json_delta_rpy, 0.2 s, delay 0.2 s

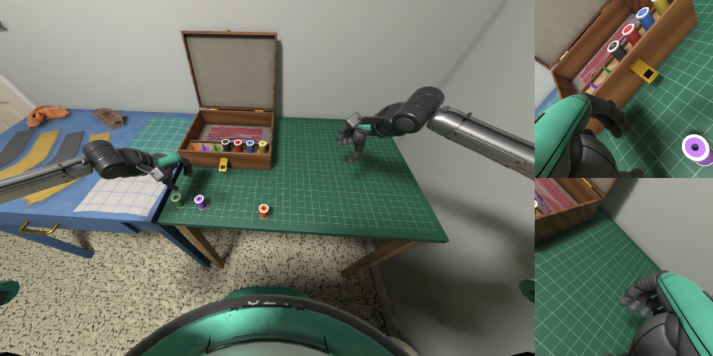R 504 -239 174, 1 0 -100, 99 14 1, 60, tips 15 9 124, 21 84 125, 4 85 126, -13 85 122, -28 87 110. L 454 276 90, 1 0 -100, -94 34 -1, 45, tips 15 -17 125, 24 -77 125, 7 -77 125, -10 -40 66, -21 -39 60. Base. Head 0 48. Camera 109 0 546, 61 0 -79, 0 -100 0

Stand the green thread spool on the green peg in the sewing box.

{"left": {"position": {"x": -11.8, "y": 7.7, "z": -4.9}, "rotation": {"roll": 0.5, "pitch": 0.2, "yaw": -0.8}}}
